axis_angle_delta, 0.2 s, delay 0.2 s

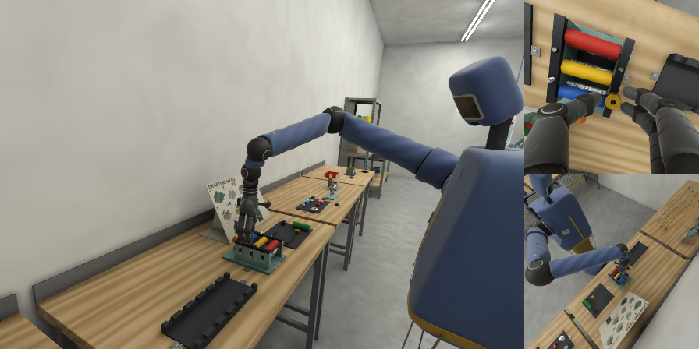R 744 140 982, 0 0 -100, -37 93 0, 32, tips 0 -28 176, 15 27 178, -15 27 178. Base. Camera 124 909 1455, 58 -79 -21, -80 -60 5

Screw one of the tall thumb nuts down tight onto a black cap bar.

position: 0.1 0.2 0.0; rotation: 0.00 0.00 1.00 47.6; gripper: 3.2; thumb: 0.0 0.0 0.0; index: 0.0 0.0 0.0; middle: 0.0 0.0 0.0
base: 0.0 0.0 0.0
